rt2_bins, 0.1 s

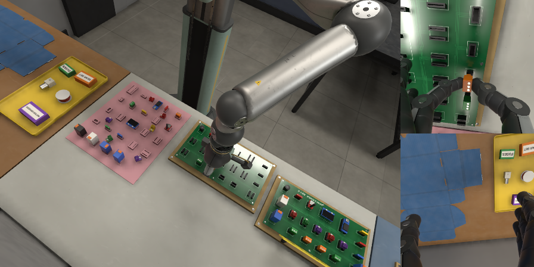R 536 -447 334, 0 0 -100, 0 100 0, 126, tips 0 -75 145, 23 74 147, 0 74 147, -23 74 147. L 464 415 58, -8 -1 -100, 100 5 -8, 5, tips 0 13 144, 23 -80 145, 0 -10 146, -23 -78 145. Base. Camera 795 484 728, -51 -21 -84, -56 82 13

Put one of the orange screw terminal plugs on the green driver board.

0 128 128 128 128 128 128 0 128 128 128 128 128 128 128 128 128 128 128 128 128 128 128 128 128 128 255 128 128 128 128 128 128 128 128 128 128 128 128 128 128 128
